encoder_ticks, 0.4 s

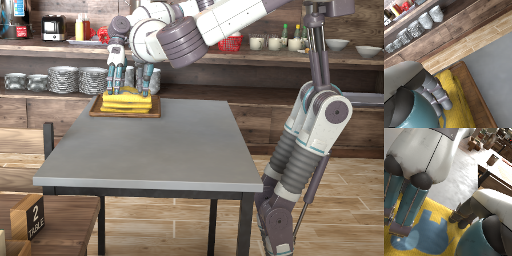R joints 67 54 -72 87 104 -59 -65, 658 -270 86, -1 -1 -100, 11 99 -1, 119, tips 21 -14 152, 30 129 154, 5 131 155. L joints 71 17 -85 95 65 -51 -8, 549 -224 86, 0 0 -100, -12 99 0, 52, tips 21 -22 154, 29 -94 155, 6 -94 155. Torso joints 545. Base. Camera 474 1657 487, -6 -96 -28, -100 5 5
2815,2665,1227,3034,3237,1381,1307,119,21,-14,152,30,129,154,5,131,155,2858,2240,1080,3127,2782,1467,1962,52,21,-22,154,29,-94,155,6,-94,155,545,0,0,2048

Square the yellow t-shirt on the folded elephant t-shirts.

2806,2660,1228,3025,3235,1386,1298,119,21,-14,152,30,129,154,6,130,154,2849,2240,1077,3117,2778,1476,1954,52,21,-22,154,29,-94,155,6,-95,155,545,0,0,2048
